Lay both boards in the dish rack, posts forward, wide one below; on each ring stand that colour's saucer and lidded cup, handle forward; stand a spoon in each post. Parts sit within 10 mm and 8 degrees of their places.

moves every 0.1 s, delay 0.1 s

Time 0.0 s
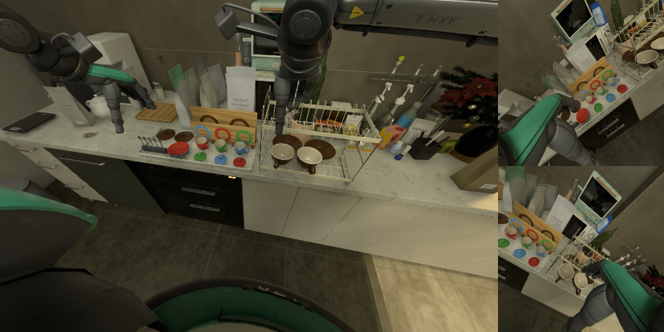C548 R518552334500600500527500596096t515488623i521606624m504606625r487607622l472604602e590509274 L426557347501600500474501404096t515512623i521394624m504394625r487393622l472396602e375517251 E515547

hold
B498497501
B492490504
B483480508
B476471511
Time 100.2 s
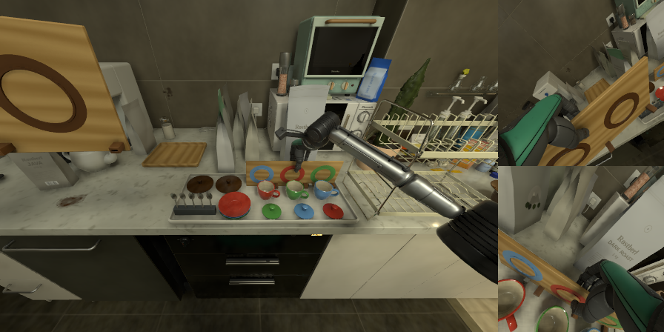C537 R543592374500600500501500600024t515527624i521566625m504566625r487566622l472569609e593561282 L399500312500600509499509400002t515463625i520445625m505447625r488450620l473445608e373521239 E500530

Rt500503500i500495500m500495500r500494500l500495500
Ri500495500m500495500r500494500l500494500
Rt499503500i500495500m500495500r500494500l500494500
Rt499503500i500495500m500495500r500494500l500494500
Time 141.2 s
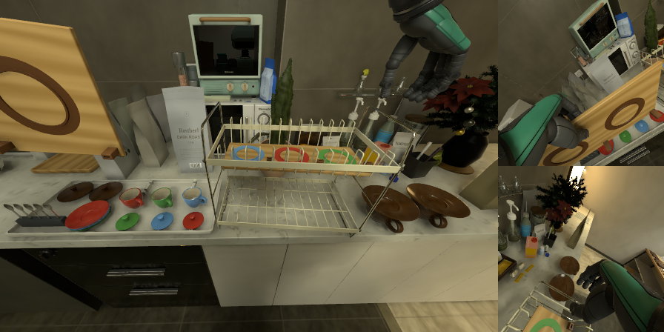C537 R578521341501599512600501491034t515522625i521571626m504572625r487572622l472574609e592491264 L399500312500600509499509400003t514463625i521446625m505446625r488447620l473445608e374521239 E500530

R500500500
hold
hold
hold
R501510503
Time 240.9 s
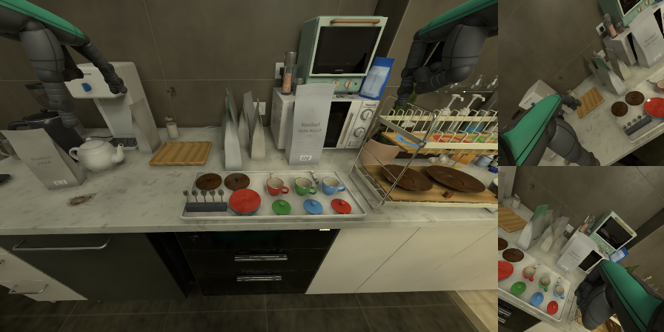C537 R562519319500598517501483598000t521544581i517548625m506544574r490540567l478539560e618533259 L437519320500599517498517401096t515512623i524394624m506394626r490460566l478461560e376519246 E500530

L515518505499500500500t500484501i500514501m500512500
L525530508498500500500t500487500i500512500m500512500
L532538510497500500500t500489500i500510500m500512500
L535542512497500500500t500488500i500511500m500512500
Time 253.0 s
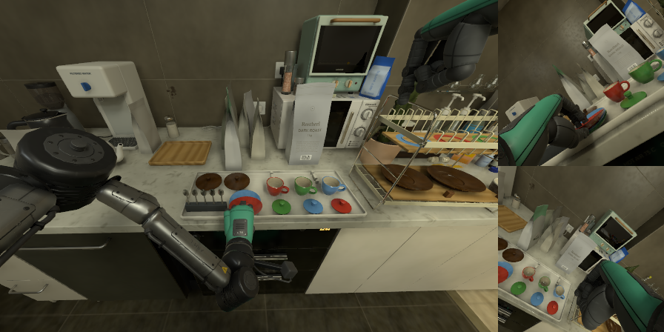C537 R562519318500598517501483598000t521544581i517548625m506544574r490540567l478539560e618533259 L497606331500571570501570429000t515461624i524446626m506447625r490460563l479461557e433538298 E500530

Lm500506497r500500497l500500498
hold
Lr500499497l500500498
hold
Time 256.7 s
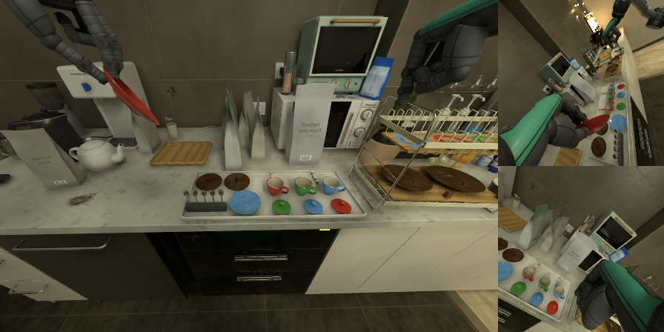C537 R562519319500598517501483598000t521544583i517550625m506544575r490540567l478539560e618533259 L444508321522596514421526445000t515461624i525447626m507446626r490457556l478458551e376516245 E500530

Rt496468542i502542503m499528544 Lt503487495i497509496m499508496
Rt495450532i504543498m501552542l501500500
Rt497456513i504525496m501550524
Rt498473500i503516496m501535507
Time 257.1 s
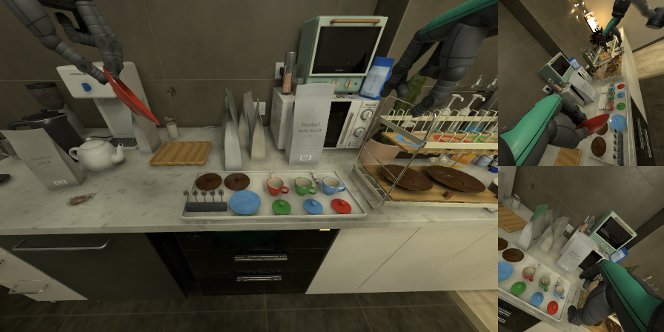C537 R562519319500598517501483598068t516506625i519595627m506581623r490540567l478539560e618533259 L445508321522597514421526445000t516461624i524447626m506446626r490457556l478458551e376516245 E500530

Ri504508498m500517501
Ri503507498m500507500
hold
Rt500499500
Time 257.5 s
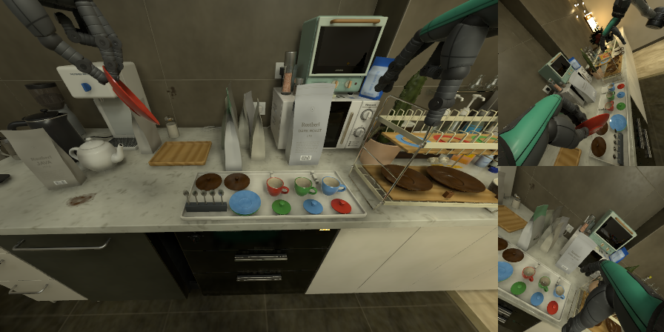C537 R562519319500598517501483598096t515489623i524605624m506606626r490540567l478539560e618533259 L445508321522597514421526445000t516461624i524447626m506446626r490457556l478458551e376516245 E500530

R498502500t500507501i500498501m500498499
R489511503499500500500t500513501i500492501m500492499
R477523507498500500500t500513501i500489501m500489500
R467534511497500500500t500510500i500488500m500487500
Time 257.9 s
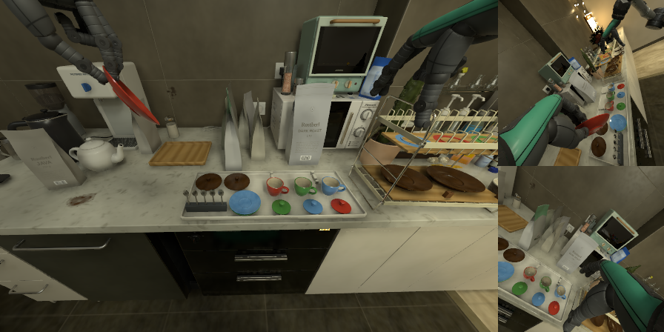C537 R559522319500599517501483599089t515496624i524599626m506600625r490540567l478539560e618533260 L445508321522597514421526445000t516461624i524447626m506446626r490457556l478458551e376516246 E500530

R461540512497500500500t500505500i500489499m500487500
R459542513497500500500i500489500m500488500
R459542513497500500500t500502498i500488500m500488500
R459542512497499500500t500508500i500494500m500495500 L500499499
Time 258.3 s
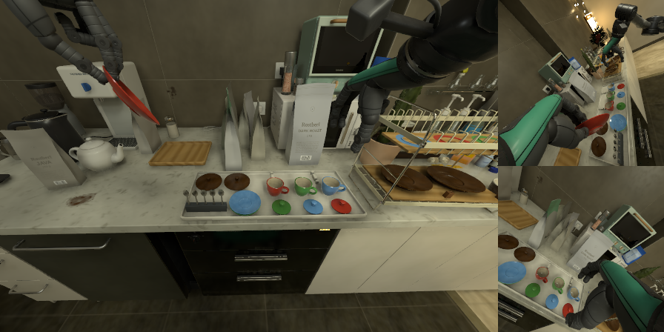C537 R544537324500599512501488599065t515504624i524585625m506584625r490540567l478539560e613538268 L445509321522597514421526445000t516461624i524447626m506446626r490457556l478458551e377516245 E500530

R459542512t500512500i500495500m500495500
R459542513498500500500t500506500r500500499e475513523
R459542513497500500500t501516498i499490499m500490498r500500497l500501498e474513522
R459542513497500500500t500502500i500499500m500499500r500501500l501500500e473514521
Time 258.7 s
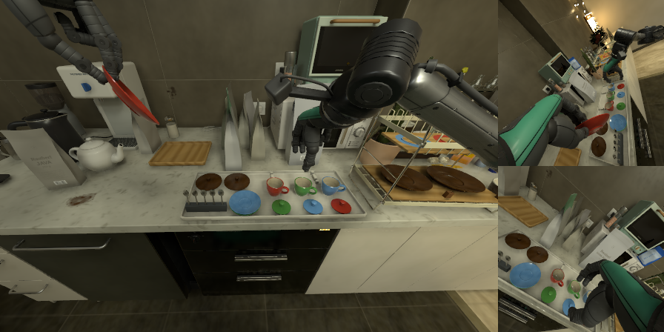C537 R527555329500600508501492600048t515514624i524577625m506577625r490540566l478539559e603543278 L444508321522597514421526445000t516461624i524447626m506446626r490457556l478458551e376516245 E500530

R459542512497500500500t500510499i500496500m500496500r500501500l501500500e472516519
R459542512498500500500t499495501i501504501m500504501r500500501l500500501
R459541512498500501500
R460542512497500501500i500503500
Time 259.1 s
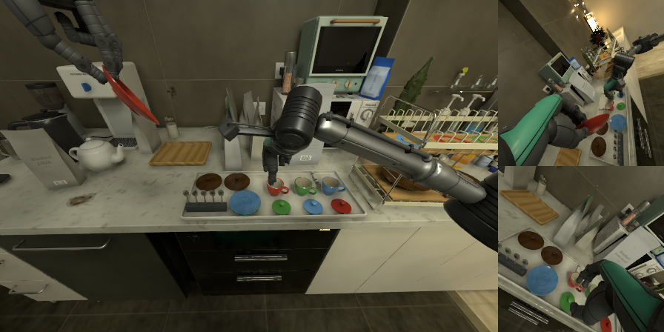C537 R511572334501600504500496600040t515520624i524575626m506575625r490540566l479539559e591549286 L444508321522597514420526445000t516461624i524447626m506446626r490457556l478458551e376516245 E500530

R462540512497499500500
R468533511
R476524508499500500500
R488512504
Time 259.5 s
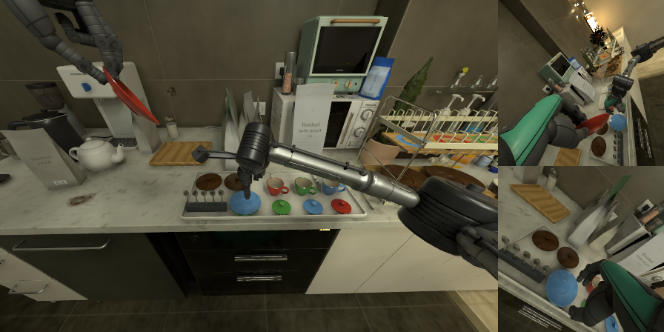C537 R496587338501600500499500600046t514516625i524577625m506577625r490540566l478539559e579556291 L444509321522597514421526445000t516461624i524447626m506446626r490457556l478458551e377516245 E500530

R496504501
hold
hold
hold
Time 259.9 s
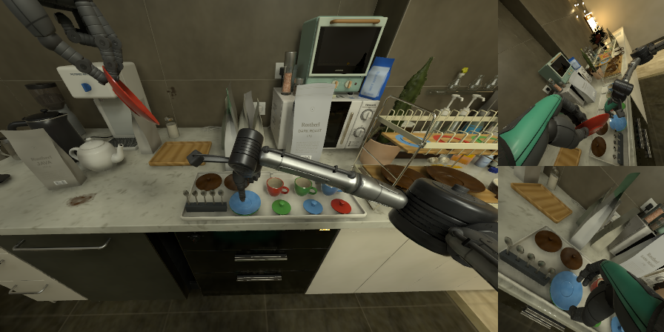C537 R494589339500600500500500600046t514516625i524577625m506577625r490540566l478539559e575557292 L444508321522597514420526445000t516461624i524447626m506446626r490457556l478458551e376516245 E500530

hold
R501515501496500500500e501503499
R502530503491500501500e500508498
R503541504489500501500
R502539504491500500500
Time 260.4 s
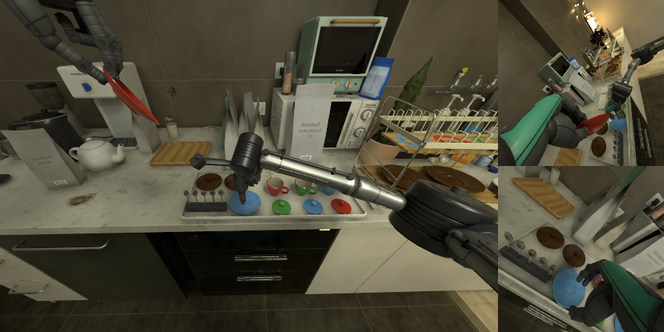C537 R495595339500600494500506600046t514516625i524577625m506577625r490540566l478539559e576558292 L444509321522597514421526445000t516461624i524447626m506446626r490457556l478458551e377516246 E500530

R501534502
R500524500
R500513499
hold
